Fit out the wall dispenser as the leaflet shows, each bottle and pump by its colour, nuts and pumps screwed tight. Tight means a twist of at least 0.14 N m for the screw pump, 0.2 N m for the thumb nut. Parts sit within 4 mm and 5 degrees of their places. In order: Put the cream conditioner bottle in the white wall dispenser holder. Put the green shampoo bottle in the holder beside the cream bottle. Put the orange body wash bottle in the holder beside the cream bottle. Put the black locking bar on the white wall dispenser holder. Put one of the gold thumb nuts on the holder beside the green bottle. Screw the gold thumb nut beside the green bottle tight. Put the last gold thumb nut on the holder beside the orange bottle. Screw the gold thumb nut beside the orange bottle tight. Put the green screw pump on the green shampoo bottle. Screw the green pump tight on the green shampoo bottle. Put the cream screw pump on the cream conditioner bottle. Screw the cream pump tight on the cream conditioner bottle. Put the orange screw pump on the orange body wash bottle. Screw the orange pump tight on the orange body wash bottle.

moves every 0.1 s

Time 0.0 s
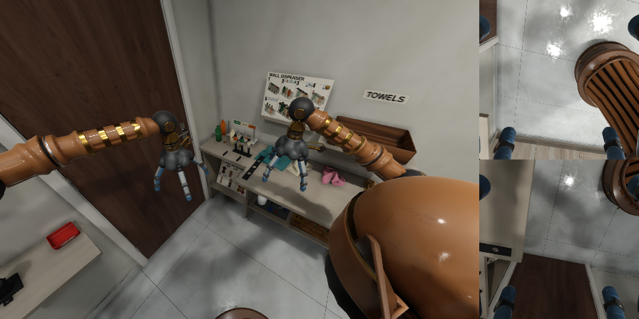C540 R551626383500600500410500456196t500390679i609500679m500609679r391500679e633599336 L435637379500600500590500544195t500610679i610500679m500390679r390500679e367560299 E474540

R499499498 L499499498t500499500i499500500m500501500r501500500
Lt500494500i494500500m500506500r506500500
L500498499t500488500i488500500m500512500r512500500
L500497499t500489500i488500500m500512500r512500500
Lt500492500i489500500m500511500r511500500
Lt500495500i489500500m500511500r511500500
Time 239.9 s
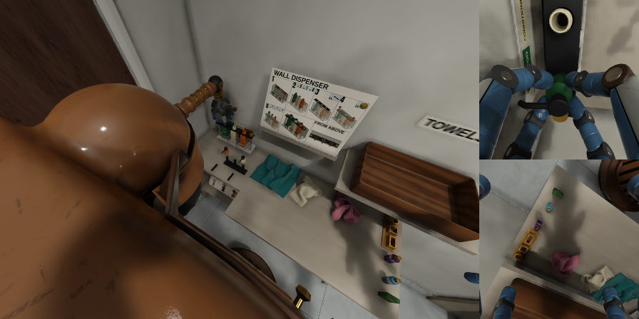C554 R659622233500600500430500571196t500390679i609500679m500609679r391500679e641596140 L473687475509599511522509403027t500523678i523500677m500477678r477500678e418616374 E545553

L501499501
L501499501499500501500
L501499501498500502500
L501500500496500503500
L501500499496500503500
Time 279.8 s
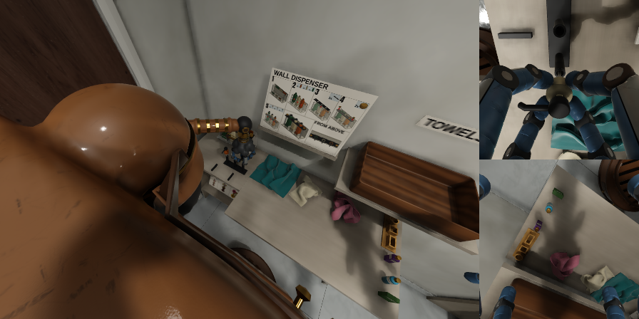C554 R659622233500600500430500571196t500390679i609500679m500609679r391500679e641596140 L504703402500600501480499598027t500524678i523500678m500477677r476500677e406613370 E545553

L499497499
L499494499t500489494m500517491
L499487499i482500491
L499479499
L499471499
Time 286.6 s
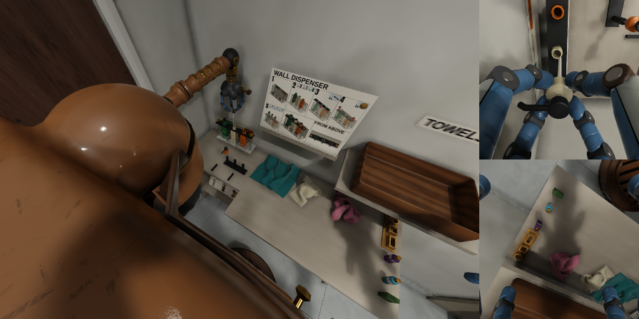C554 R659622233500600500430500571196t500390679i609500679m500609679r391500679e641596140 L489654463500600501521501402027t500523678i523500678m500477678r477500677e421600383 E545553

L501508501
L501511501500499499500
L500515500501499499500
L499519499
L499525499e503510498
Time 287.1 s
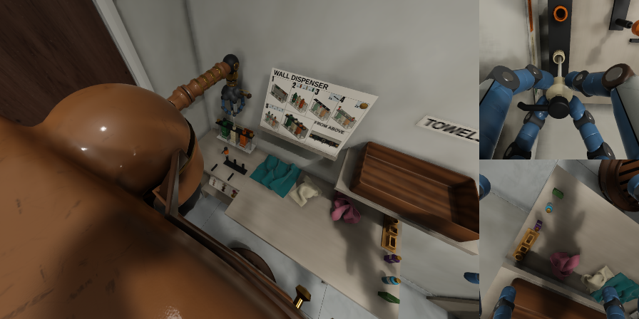C554 R659622233500600500430500571196t500390679i609500679m500609679r391500679e641596140 L489662464501600501523500403027t500523678i523500678m500477678r477500677e423604382 E545553

L500529499501500500500e503511497
L500529499i486499493m499513493r513500493e503514495
L499527498501500499500t500492496i484499492m499515492r515500492e503514496
L499521498t500494497i487498494m500512494r512500494e503510497
L500512498t500493497i487499493m500513493r514499493
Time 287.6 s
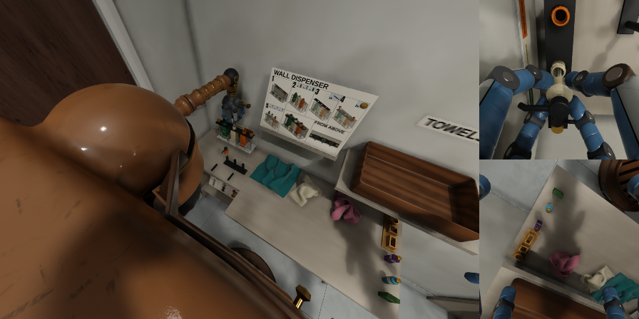C554 R659622233500600500430500571196t500390679i609500679m500609679r391500679e641595140 L489677464502600502523501403027t500523678i523500678m500477678r477500677e423610380 E545553

L500505498501500500500t500494497m500512494r513499494
hold
hold
L499502499502500499500
L499506499503500498500
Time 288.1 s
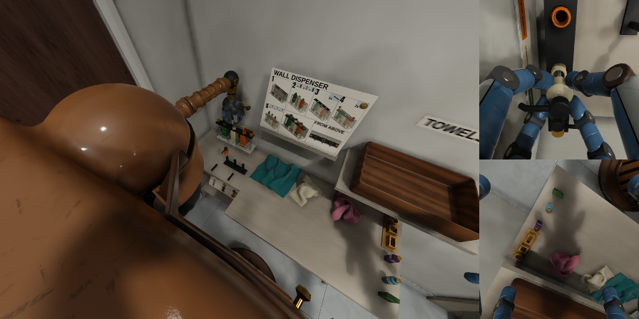C554 R659622233500600500430500571196t500390679i609500679m500609679r391500679e641596140 L489680464502600503523503403027t500524678i523500678m500477677r476500678e423612379 E545553

L499511498504500497500
L499513497505500496500
L499512497505500497500
L498508498504500498500
L500506499
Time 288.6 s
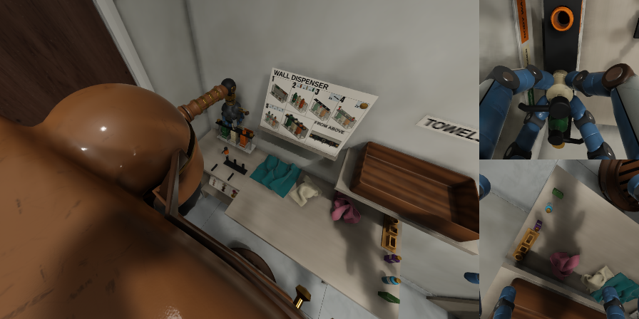C554 R659622233500600500430500571196t500390679i609500679m500609679r391500679e641596140 L489686463507599511523509403027t500524678i523500678m500477677r476500678e419618374 E545553

L500504499
L500502500
hold
L500499501
L501499501i488499494m501512494r513499493
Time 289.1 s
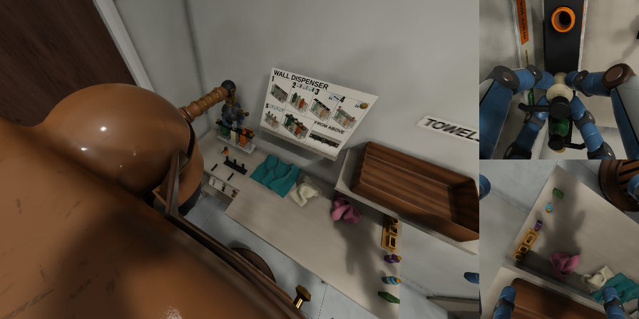C554 R659622233500600500430500571196t500390679i609500679m500609679r391500679e641596140 L490687464508599511523509403027t500524678i523500678m500477677r476500678e419619374 E545553

L501499501
L501499501
L502499501499500501500
L502500501498500502500t500492496i486499492m500514493r515499492
L501501501496500502500t500491495i484499491m500516491r517499491
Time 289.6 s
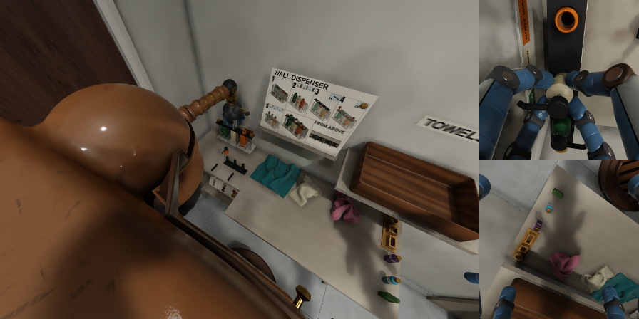C554 R659622233500600500430500571196t500390679i609500679m500609679r391500679e641596140 L490688465506599509523508403027t500524678i523501678m500477677r477500677e422618376 E545553

L500501500496500502500t500489495i482499490m500517490r519499490
L499501499497500503500e510492509
L498502498497499502500t500490495r518499490
L499504497m500517491
L499505498
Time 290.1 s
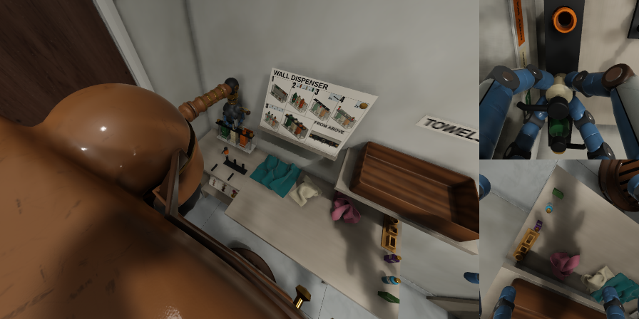C554 R659623233500600500430500571196t500390679i609500679m500609679r391500679e641596140 L490688464503600503523502403026t500523677i523500678m500477677r477500677e425615379 E545553

hold
L499505499
hold
hold
L499502498
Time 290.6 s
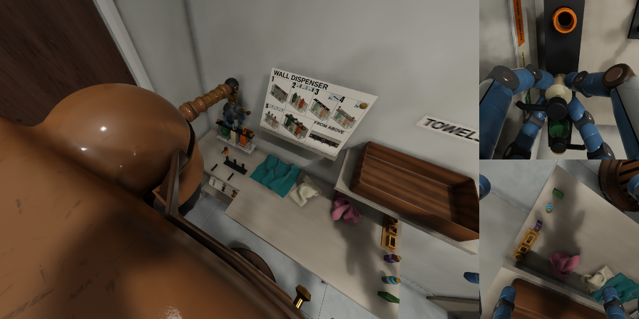C554 R659623233500600500430500571196t500390679i609500679m500609679r391500679e641596141 L490688465503600503523502403026t500523677i523500678m501477677r478499676e425615379 E545553

L498499498
L498493499
L499486499i481498489m499518490r517501491
L499482498t500495498i487498494m499512494r512500495
L500482498
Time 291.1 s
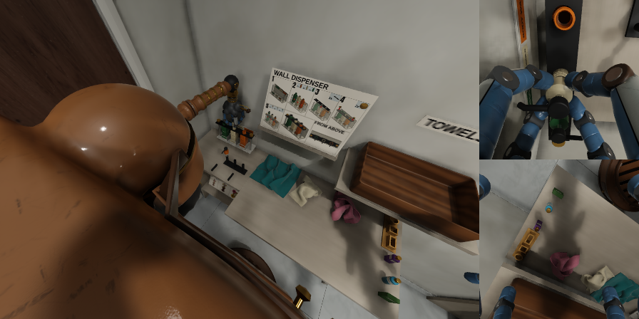C554 R659622233500600500430500571196t500390679i609500679m500609679r391500679e641596140 L490683464503600503524503403026t500523678i523500678m500477677r477500677e424614379 E545553

L500487499
L500492499r513499493
L499496499
Le502495504
hold
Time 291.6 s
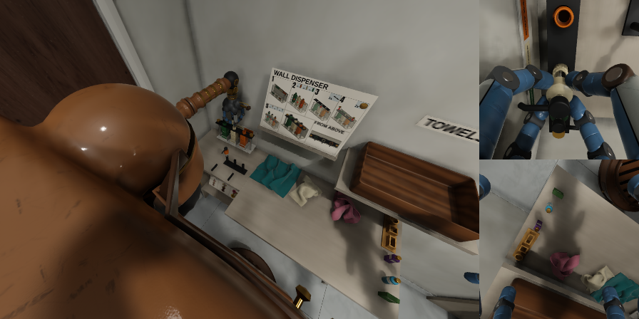C554 R659622233500600500430500571196t500390679i609500679m500609679r391500679e641596140 L490680464502600503523502403027t500524678i523500678m500477677r477500677e423612379 E545553

hold
L500501498501501500500
L500505497502501499500
L499510496504500497500
L498513496505500497500
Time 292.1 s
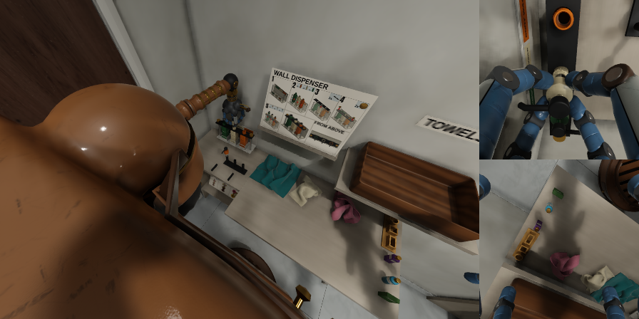C554 R659622233500600500430500571196t500390679i609500679m500609679r391500679e641596140 L490682464504600506523505403027t500524678i523500678m500477677r477500677e421615377 E545553

L498511497505500497500
L499508497504500498500e494506494
L500505498
L500503499
L500502500t500493497i487500494m501511495
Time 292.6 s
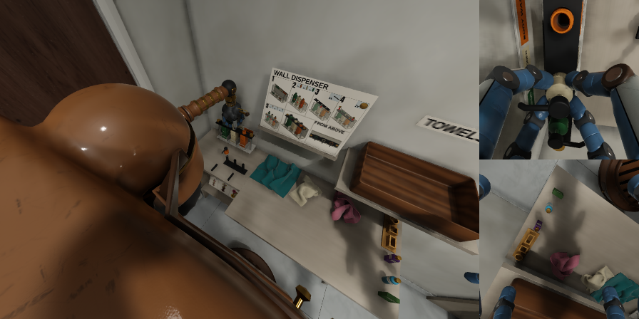C554 R659622233500600500430500571196t500390679i609500679m500609679r391500679e641595140 L490687463507599512523510403027t500524678i523500678m500477677r477500677e419618374 E545553

L500501500
L500500500
L500499501
L501499501
L501499501
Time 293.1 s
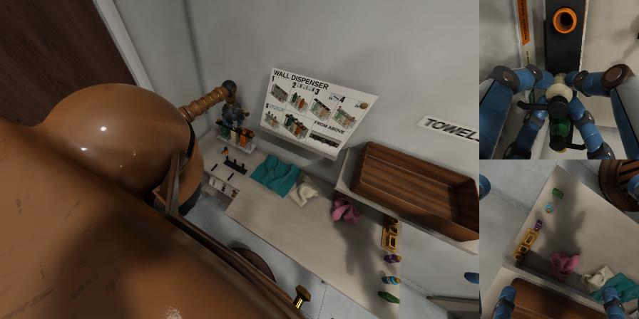C554 R659622233500600500430500571196t500390679i609500679m500609679r391500679e641595140 L490688464507599511523510403027t500523678i523501678m501477678r477500677e420618374 E545553

L501499501499500501500
L502499501497500502500i486499492m499512494r512500494
L501500501496500502500t500492496i484499491m499514493r514500493
L500501500496500502500t500491495i483499490m500516492r516500492
L500501498496500502500t500489494i482499489m501517490r518499490
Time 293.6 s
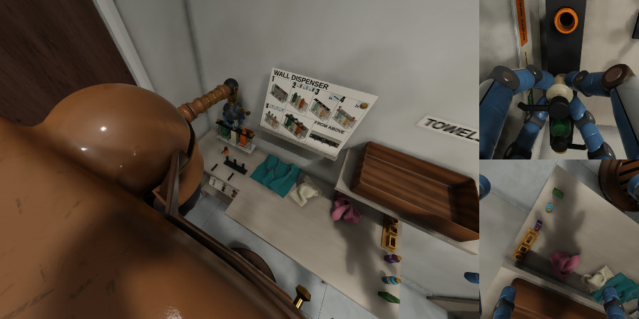C554 R659622233500600500430500571196t500390679i609500679m500609679r391500679e641595140 L491688465504600506523505403026t500523678i522500678m500477677r477500677e424616378 E545553

L499501497497500502500t500492495i485499492m501514492r516499492
L498502498t500494497i488499494m501511494r513499494
L498503498
hold
hold
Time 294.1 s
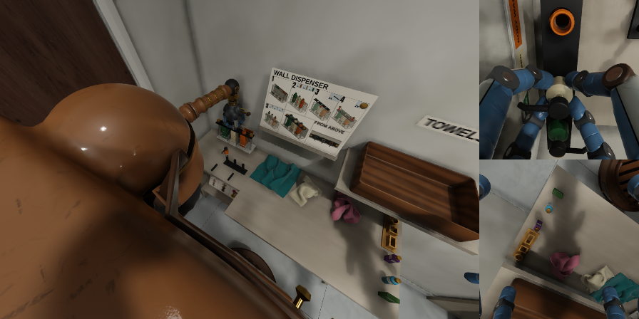C554 R659622233500600500430500571196t500390679i609500679m500609679r391500679e641595140 L490689464502600503523502403027t500524678i523500678m500477677r477500677e425616378 E545553

hold
L499500499503500498500
L498500498506500496500t500495498i489499495m500510496r511499495
L497500497507500495500i489499494m500510495
L497500498507502496500t500494497i487499493m500512494r512500494
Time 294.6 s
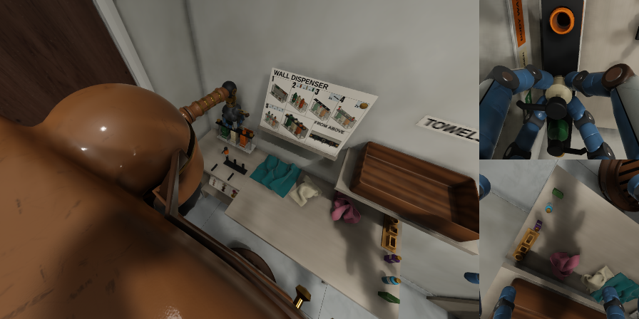C554 R659622233500600500430500571196t500390679i609500679m500609679r391500679e641596140 L489689464507599511523509403027t500523678i523500678m500476678r477500677e421619375 E545553

L498500499506511498500i486500493m500514493r513500494e490501494
L500500499504522501500t500495498i487500494m500512494r511500495
L500500499504534504500t500497499i489500495m500511495r509500496
L500500499504544506500t500496498i488500493m500512493r510500495e496486506
L499499500505548507500t500495497i486500492m500514492r512500494
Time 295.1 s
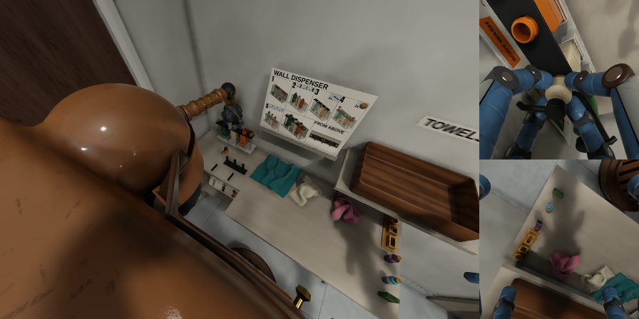C554 R659622233500600500430500571196t500390679i609500679m500609679r391500679e641596140 L489690464508599513464515408027t500523677i523499678m500476678r477500677e416615374 E545553

L499499500505548506500m500515492e497485506
L499499499504547506500i487500494r513499494
L499499499504547506500t500495498e498485506
L500499499505547506500i488501494m502514492
L499499500505547506500r515498492
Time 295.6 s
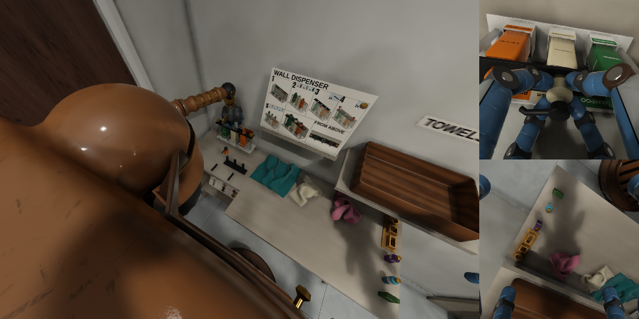C554 R659622233500600500430500571196t500390679i609500679m500609679r391500679e641595140 L490690464508599513404512474027t500523677i522499677m499476678r475500678e414607377 E545553

L499499499505547506500e499487505
L500499499505547506500
L500498499505547506500i489500495m502513493
L500498499505547506500e501488505
L499499499505547506500
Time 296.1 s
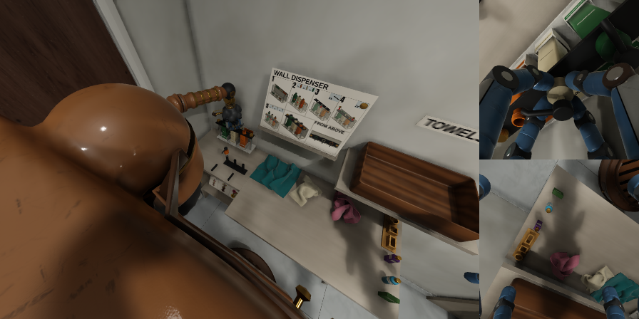C554 R659622233500600500430500571196t500390679i609500679m500609679r391500679e641596140 L489690464508599513420498560027t500524678i522500677m499477677r475501678e413601379 E545553

L499498500505547506500
L500499499504547506500t500493497i490500496m502511494e502490504
L500498499505547506500
L500498499505547506500
L499499499505547506500e501492503
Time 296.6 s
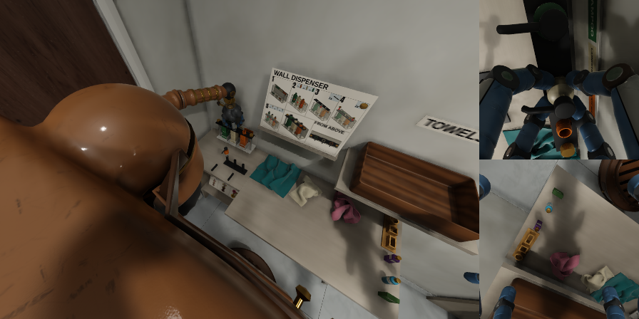C554 R659622233500600500430500571196t500390679i609500679m500609679r391500679e641596140 L490690464508599513499487599027t500525678i522501677m500478676r476501678e413595381 E545553

L499499500505544505500t500492496m501510496
L499498499504536504500e501493503
L500498499503525503500
L500499499502512501500
hold
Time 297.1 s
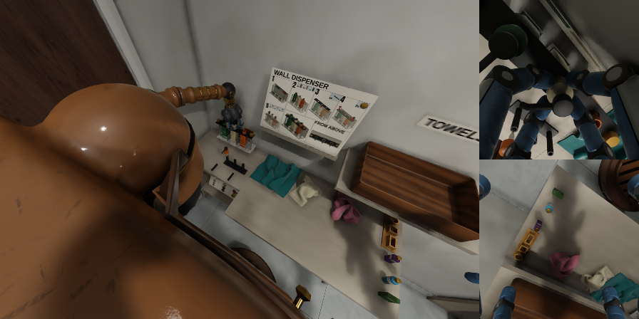C554 R659622233500600500430500571196t500390679i609500679m500609679r391500679e641595140 L489689464508599514547484587027t500525678i523501678m500478676r477501677e413592382 E545553

Li489500495m500508497r513498493
Lt500494498i492500497m500505499r510498495
L500498499t500496498i495500498m500504499r507499497
L500497499502500499500t500499499i498500499m500501499r502500499
L499492499503500498500t500501500i500500499m500500499r499500500
L499480498503500497500t500501500i501500500m500499500
L499470498503500498500t500502500i502500500m500499500r499500500
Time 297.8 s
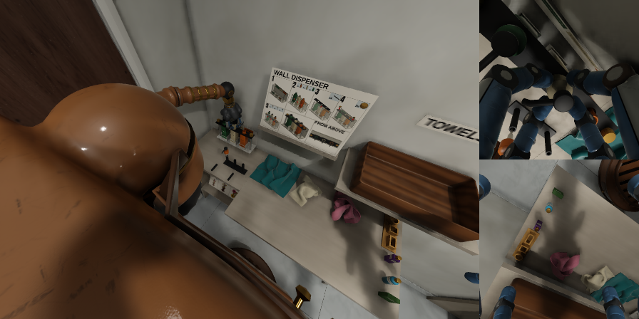C554 R659622233500600500430500571196t500390679i609500679m500609679r391500679e641595140 L489686464511598517546480587030t500526679i524501678m500476677r475500678e410590380 E545553

L499469498t500503500i504500500m500497501r498500500e495482501
L500474499500497499500m500496501r496500500
L501486499498487497500t500502500i503499501m500496502r497500501
L501496499496475495500i502499501r497500501
L499500500495464494500m500498501
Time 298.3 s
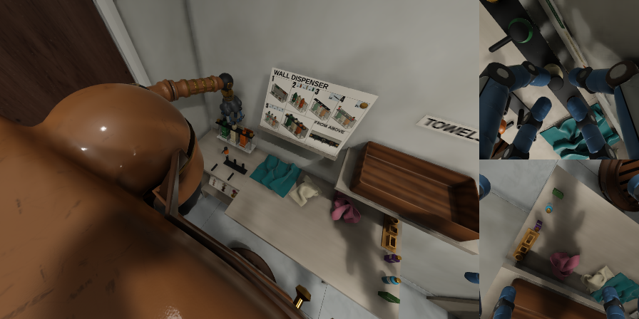C554 R659622233500600500430500571196t500390679i609500679m500609679r391500679e641595140 L490675464512598518527480594038t500530679i529500679m500472678r471501679e407586380 E545553

L499500499495458492500i501500500m500498500e503509500
L499500498495455492500
L499498499495455492500e503508500
L500499498495455492500
L500499499495454492500
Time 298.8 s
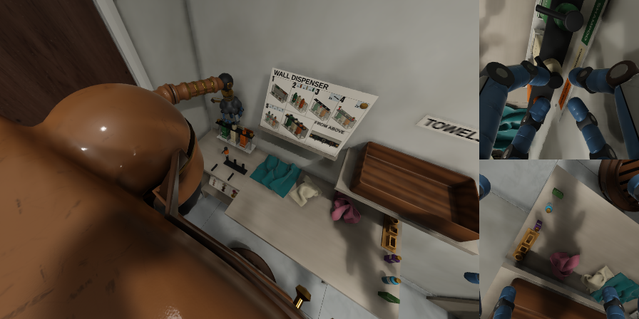C554 R659622233500600500430500571196t500390679i609500679m500609679r391500679e641596140 L489676464512598518444491583040t500530679i530500679m500470678r471501679e407591378 E545553

L500499499494454492500e504511499
L500499499494454491500
L500499499495453491500e503511499
L499500498495453492500
L499499499494453492500
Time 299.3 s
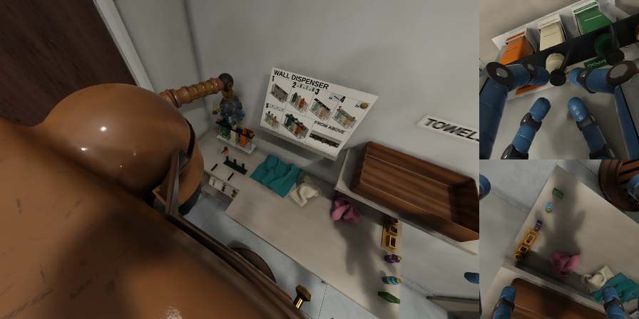C554 R659622233500600500430500571196t500390679i609500679m500609679r391500679e641595140 L489675464511598518401510507040t500530679i530500679m500470678r471501679e408598377 E545553

L500499499494452491500e505513498
L500499499495452491500
L499499499495453492500
L500499498494453491500e507515498
L500499499494453491500
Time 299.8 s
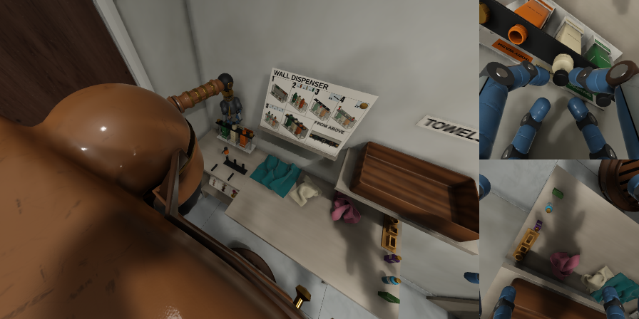C554 R659622233500600500430500571196t500390679i609500679m500609679r391500679e641596140 L490676464512598518437521425040t500530679i530500679m500470678r471501679e410607375 E545553

L499499499495453492500e507514498
L500500499495453492500
L500499499495452491500e508515498
L500499498494452491500
L500499499494453491500
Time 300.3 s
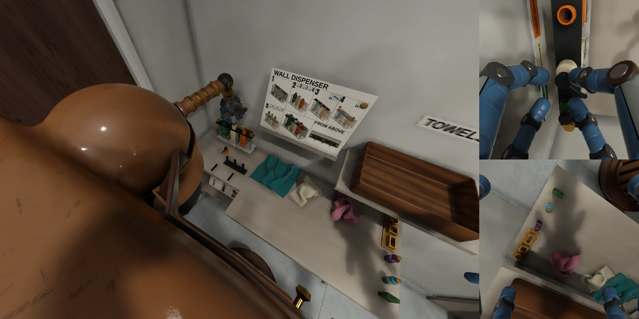C554 R659622233500600500430500571196t500390679i609500679m500609679r391500679e641595140 L489675464512598518525514404040t500530679i530500679m500470678r471501679e413615372 E545553

L500499499495454492500e511516497
L500499499496461494500
L500500499497471495500
L499506499498484497500
L499512499500494499500e503505499
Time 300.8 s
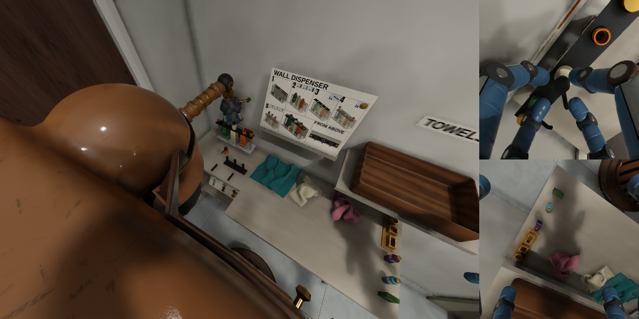C554 R659622233500600500430500571196t500390679i609500679m500609679r391500679e641596140 L489677464512598517578502438040t500530679i530500679m500470678r471501679e417623370 E545553

L499520499e502506498
L499527499e504509496
L499524499
L500517498
L499509498
